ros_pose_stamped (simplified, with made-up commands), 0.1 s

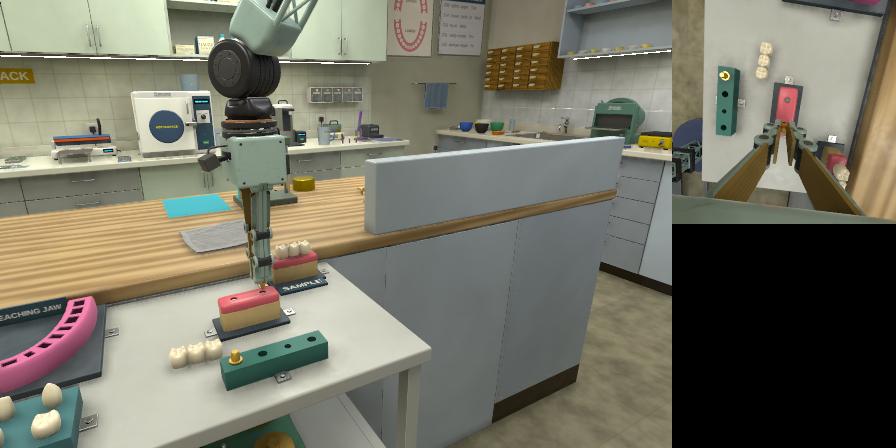R 647 479 108, 0 0 -100, 100 0 0, 10. Camera -17 657 408, 85 -43 -31, -45 -89 -1
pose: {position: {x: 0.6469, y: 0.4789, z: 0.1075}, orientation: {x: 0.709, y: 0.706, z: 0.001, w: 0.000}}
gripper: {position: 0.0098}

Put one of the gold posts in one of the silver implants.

pose: {position: {x: 0.6469, y: 0.4789, z: 0.1035}, orientation: {x: 0.709, y: 0.705, z: 0.000, w: 0.000}}
gripper: {position: 0.0003}
